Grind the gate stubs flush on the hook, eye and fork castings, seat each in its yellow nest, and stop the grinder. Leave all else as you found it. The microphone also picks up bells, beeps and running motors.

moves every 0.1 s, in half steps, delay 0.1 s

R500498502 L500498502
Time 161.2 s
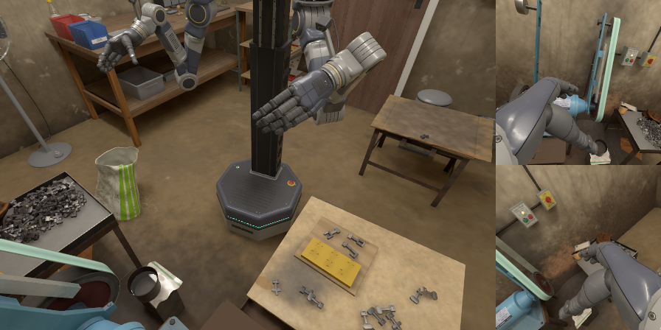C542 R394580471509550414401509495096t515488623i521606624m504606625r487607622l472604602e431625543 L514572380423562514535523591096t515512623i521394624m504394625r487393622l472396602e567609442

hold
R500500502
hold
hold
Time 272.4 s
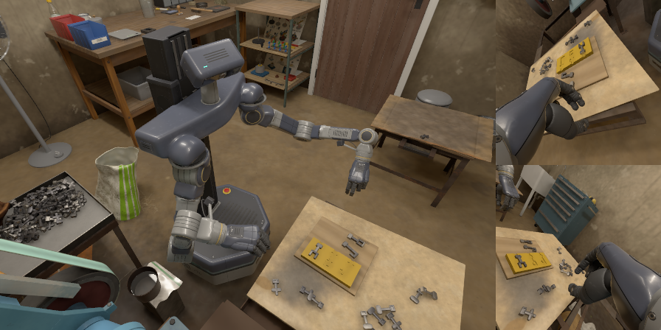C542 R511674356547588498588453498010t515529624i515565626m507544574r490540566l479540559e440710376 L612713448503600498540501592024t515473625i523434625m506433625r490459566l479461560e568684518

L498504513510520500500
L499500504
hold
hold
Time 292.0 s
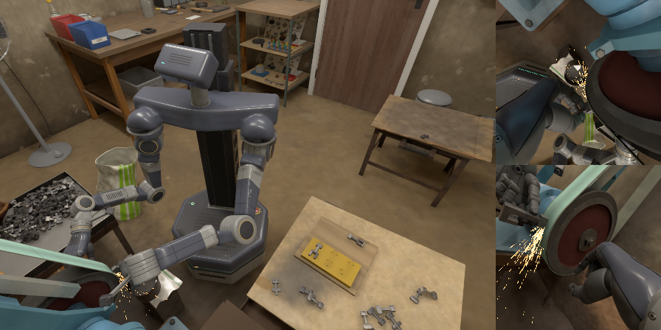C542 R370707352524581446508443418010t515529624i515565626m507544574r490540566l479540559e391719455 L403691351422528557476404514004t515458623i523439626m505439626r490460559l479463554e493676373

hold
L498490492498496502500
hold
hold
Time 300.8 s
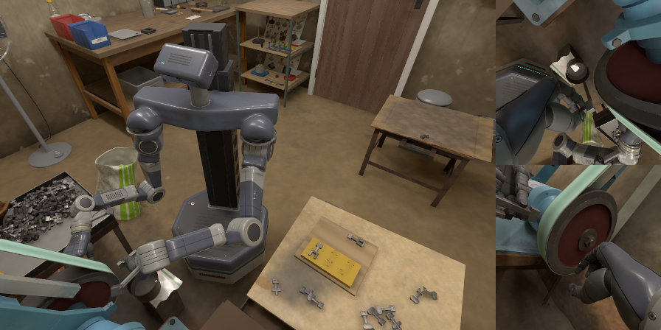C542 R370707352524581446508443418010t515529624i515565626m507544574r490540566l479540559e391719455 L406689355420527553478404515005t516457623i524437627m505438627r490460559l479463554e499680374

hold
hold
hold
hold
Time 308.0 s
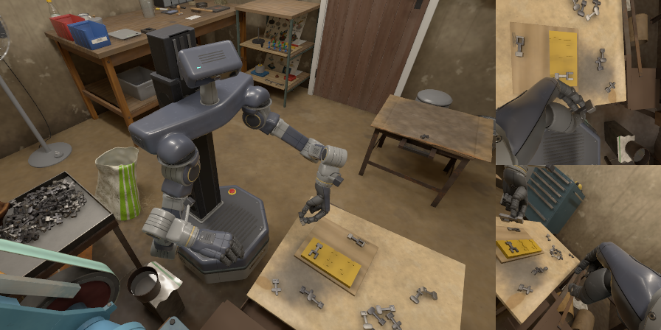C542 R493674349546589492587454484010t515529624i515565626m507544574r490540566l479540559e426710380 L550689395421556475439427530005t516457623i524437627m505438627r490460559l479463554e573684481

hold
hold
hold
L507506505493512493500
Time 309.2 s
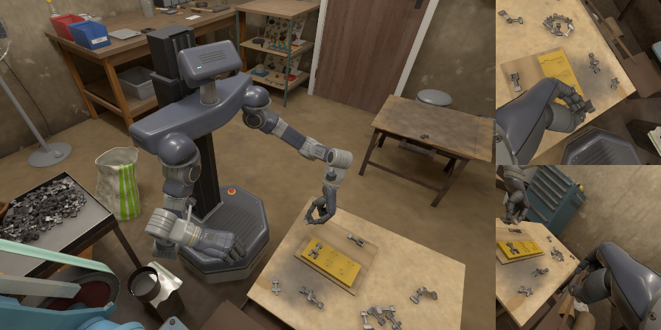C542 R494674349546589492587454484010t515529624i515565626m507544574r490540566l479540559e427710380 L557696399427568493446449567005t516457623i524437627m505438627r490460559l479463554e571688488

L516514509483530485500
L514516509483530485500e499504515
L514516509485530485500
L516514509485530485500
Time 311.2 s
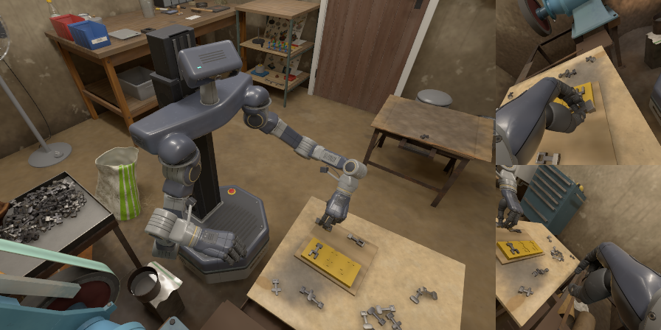C542 R494674349546589492587454484010t515529624i515565626m507544574r490540566l479540559e427710380 L576716409479598499543510590005t516457623i524437627m505438627r490460559l479463554e568693496

L510520510485530487500
L510530508488522490500
L510540508493514493500
L505550505
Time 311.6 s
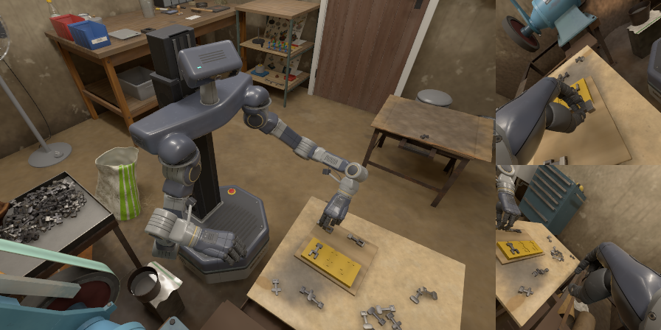C542 R494674349546589492587454484010t515529624i515565626m507544574r490540566l479540559e427710380 L578721410487599493559513580005t516457623i524437627m505438627r490460559l479463554e567694497

L500554502
L500542500e492508502
L500526500e498504502
L500516502e498504502
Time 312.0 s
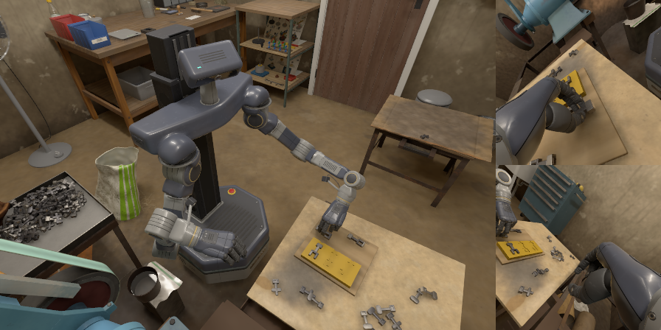C542 R494674349546589492587454484010t515529624i515565626m507544574r490540566l479540559e427710380 L579732411488599492561514578005t516457623i524437627m505438627r490460559l479463554e565697497

L498512502e496504501
L498506502
hold
hold
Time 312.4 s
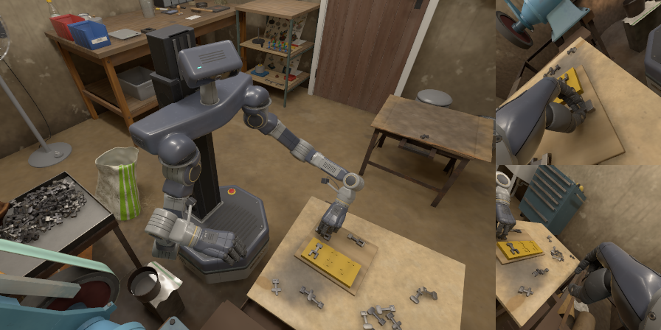C542 R494674349546589492587454484010t515529624i515565626m507544574r490540566l479540559e427710380 L579735411488599492561513578005t516457623i524437627m505438627r490460559l479463554e564697497

L500498500
hold
Lt499501500i501494500m500501500
Lt499512501i500494500m500501500
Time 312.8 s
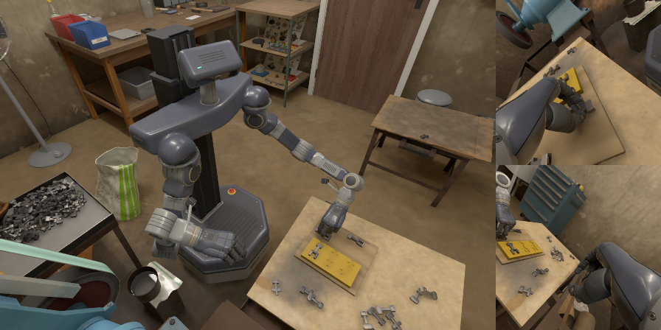C542 R494674349546589492587454484010t515529624i515565626m507544574r490540566l479540559e427710380 L579735411488599492561513578005t516457623i524437627m505438627r490460559l479463554e564697497

Lt500511501i499493501m500501500
Lt500511500i500491501
Lt499509501i501490501
Lt498505500i503491500m500501499
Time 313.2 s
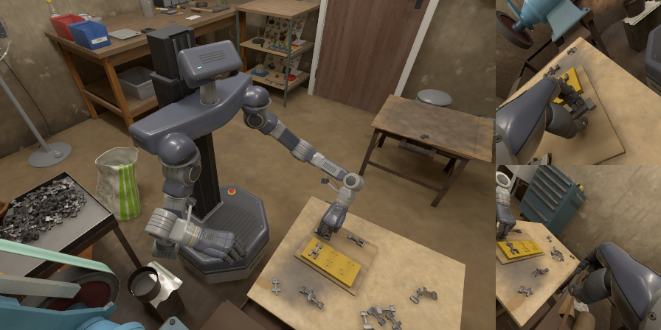C542 R494674349546589492587454484010t515529624i515565626m507544574r490540566l479540559e427710380 L579735411488599492561514578022t515469623i523428628m505437628r490460559l479463554e564697497

Lt499502501i502492500
Lt499502501i501497500
Lt500502502
Li500502500
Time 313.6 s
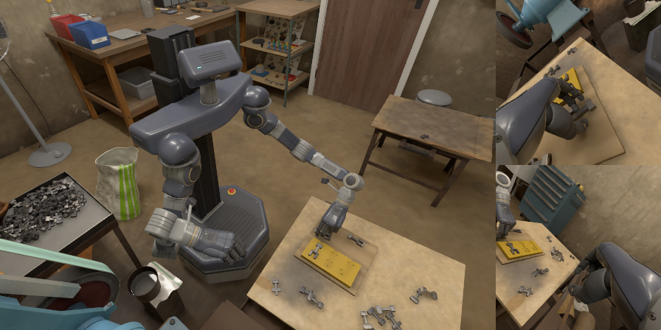C542 R494674349546589492587454484010t515529624i515565626m507544574r490540566l479540559e427710380 L579734411488599492561513578028t515471624i525420628m505437627r490460559l479463554e565697497

hold
Lt500503500
Lt500504499
R500500502 Lt500508499
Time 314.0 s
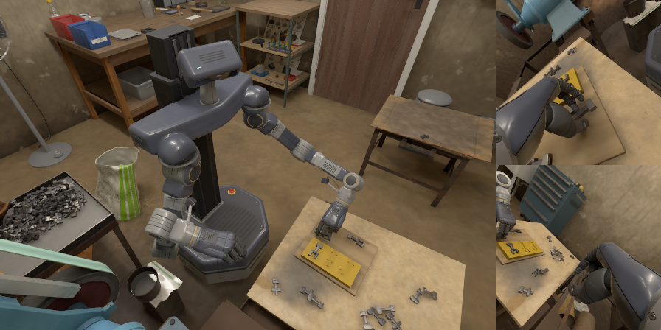C542 R494674349546589492587454484010t515529624i515565626m507544574r490540566l479540559e427710380 L579734411488599492561513578027t515471625i525421628m505437627r490460559l479463554e565697497

R523510516499490504500 L500496502t500508499
R556526538496478509500 L500488500t500504499
R577536548494472513500 L502468500t500498500
R579538552494470513500 L500444502t500495501
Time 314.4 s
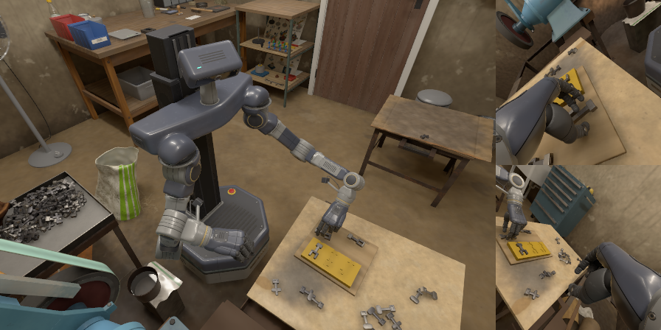C542 R502678355542591495590458495010t515529624i515565626m507544574r490540566l479540559e429711379 L579733411488599493561513578033t515478623i525422628m505438627r490460559l479463554e565697497

R579538552494470513500 L505442507498492498500t499494501i498499499
R579538552494470513500 L514458511494480499500t499495500i497496499
R579536552494470511500e531486471 L522472516492472500500i497496499
R579538552494470511500 L526480519492468500500t500498500i498498499
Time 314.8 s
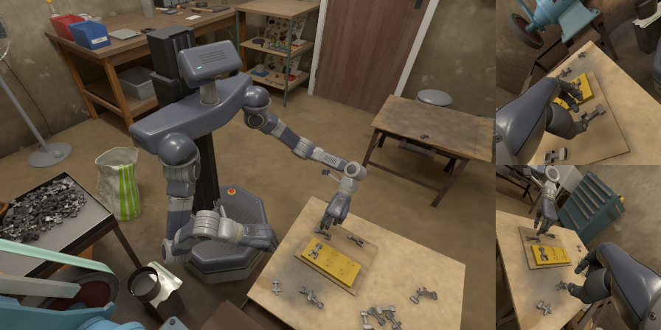C542 R519687366532595501593468517010t515529624i515565626m507544574r490540566l479540559e437710375 L582722412490599488553516583028t514471624i523419627m505438627r490460559l479463554e566696499

R579538552494470513500 L528482519492466500500
R581538551494470513500 L528484519492464500500e476518533
R581538551494470511500 L528484519491464498500e476518531
R579538552494472511500 L528484519491466498500
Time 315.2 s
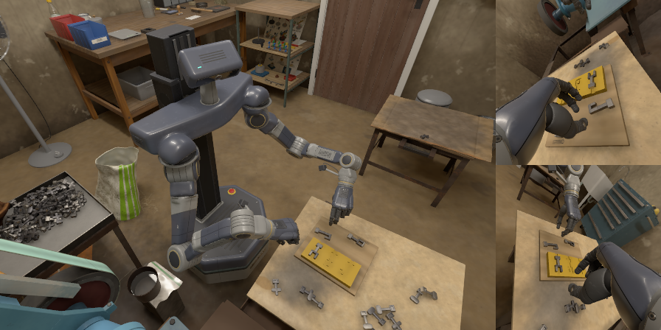C542 R536696377522598503589479540010t515529624i515565626m507544574r490540566l479540559e446705367 L588719416494598480530521593027t514470624i522418626m505438627r490460559l479463554e561700507

R579538552496472511500 L526484519492466500500
R581538551496470513500 L528482519491464498500
R581538551494470513500 L528482517491464498500
R581538551494470511500 L526484517492466500500
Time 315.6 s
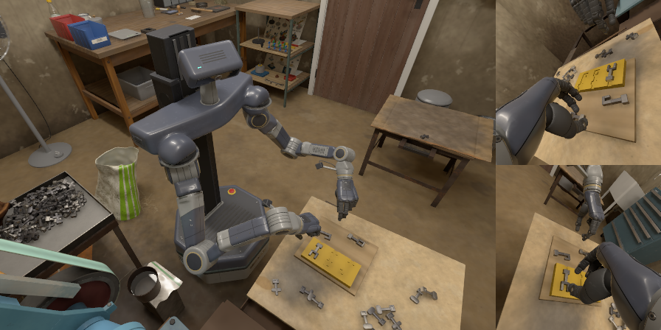C542 R553705388511599503580490559010t515529624i515565626m507544574r490540566l479540559e462698362 L595715420502596473505527596027t514470624i522418626m505438627r490460559l479463554e554704511

R579540552496470511500 L526484519492466500500
R577540552496470511500e589456515 L528484519491464498500
R562542545497478507500 L528484517491464498500
R543544534498490502500 L526484517489466498500
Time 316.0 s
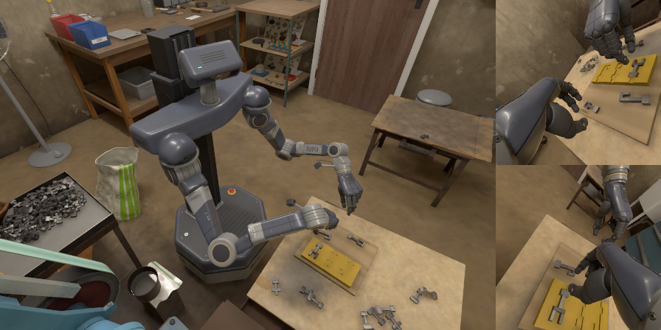C542 R570714400501600500565499576010t515529624i515565626m507544574r490540566l479540559e482689364 L601712423510594468480533592027t514470624i522418626m505438627r490460559l479463554e548709513

R529548525500498500500 L526482517491466498500
R521550522 L526482517491464498500
R511536516 L526484517491464498500e481510498
R504514507 L525484515492466500500
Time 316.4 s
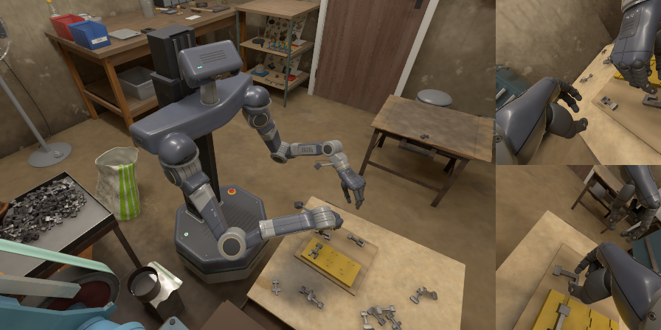C542 R576725405499600500563500578010t515529624i515565626m507544574r490540566l479540559e488689369 L608708427520592466457540581027t514470624i522418626m505438627r490460559l479463554e542712512

L518488511494476499500
hold
hold
L498498500
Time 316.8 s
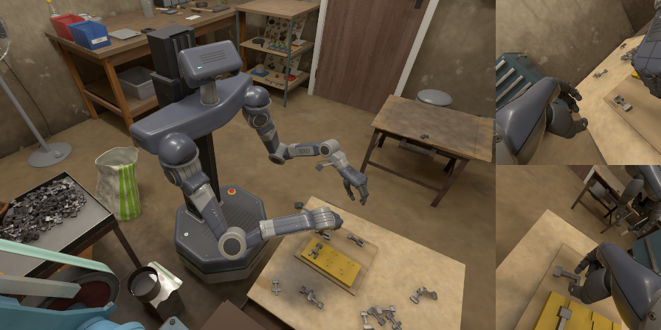C542 R576726406500600500563500577010t515529624i515565626m507544574r490540566l479540559e488690370 L611707429525591466446542573027t514470624i522418626m505438627r490460559l479463554e539714511

R500500500500498500500
R502506508500486500500
R503510514500476500500
R503514516500472500500
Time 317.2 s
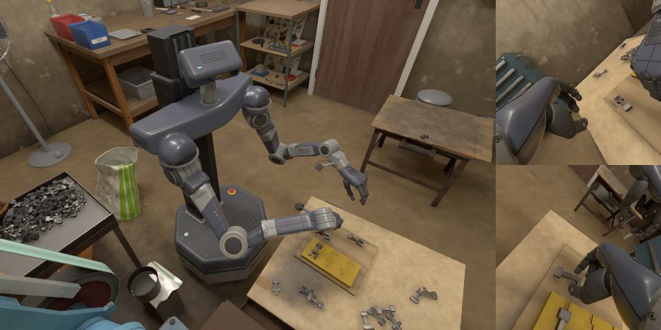C542 R577727407500600500558500582010t515529624i515565626m507544574r490540566l479540559e490690370 L611707429525591466446542573027t514470624i522418626m505438627r490460559l479463554e539714511

R503514516500474498500
R502518510
R500520502500496500500
R498518500
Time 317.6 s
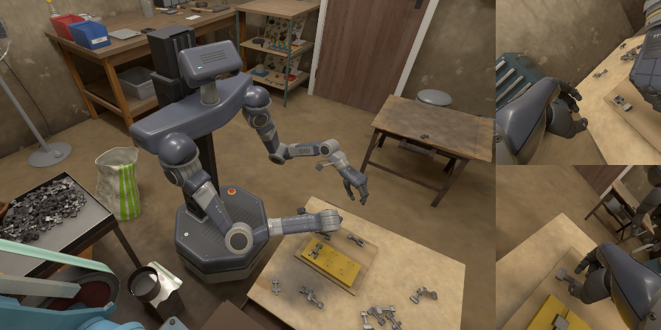C542 R578730409500600500546500589010t515529624i515565626m507544574r490540566l479540559e493688373 L611707429525591466446542573027t514470624i522418626m505438627r490460559l479463554e539714511

R498514500
R498512500
R498510500
R498506500
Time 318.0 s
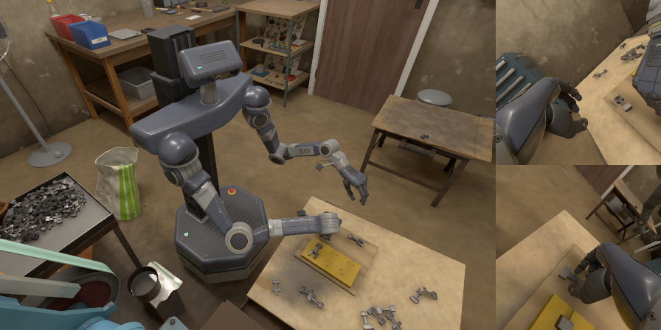C542 R578734409500600500545500589010t515529624i515565626m507544574r490540566l479540559e493689374 L611707429525591466446542573027t514470624i522418626m505438627r490460559l479463554e539714511

hold
hold
hold
Rt500505500i500494500
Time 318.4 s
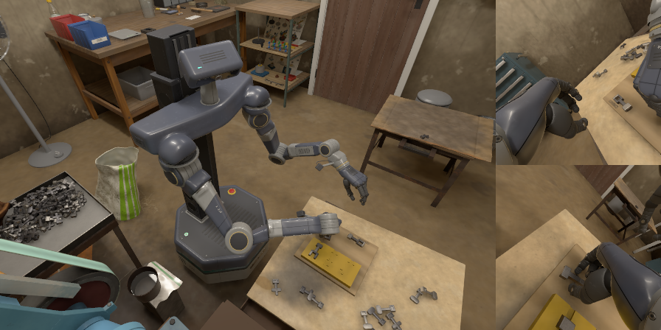C542 R578735409500600500545500589010t515529624i515565626m507544574r490540566l479540559e493689374 L611707429525591466446542573027t514470624i522418626m505438627r490460559l479463554e539714511

hold
Rt500505500i501493500
Rt500504500i501493500
Rt500504500i500498499
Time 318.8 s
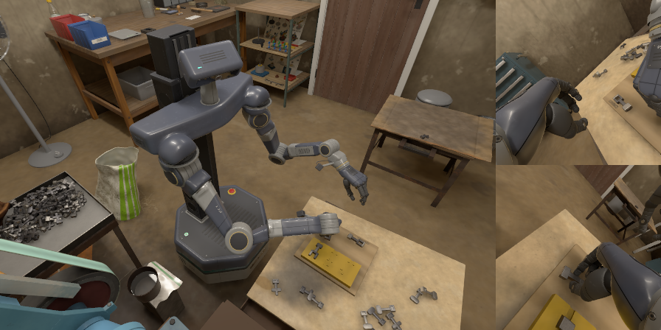C542 R578735409500600500545500589002t515534624i516559626m507544574r490540566l479540559e493689374 L611707429525591466446542573027t514470624i522418626m505438627r490460559l479463554e539714512

Rt500504500i500500499
Rt500504499i501492498
Rt501509497i503485496m500500498r500500498l500500499
Rt502515494i504479492m500500497r500500497l500500497
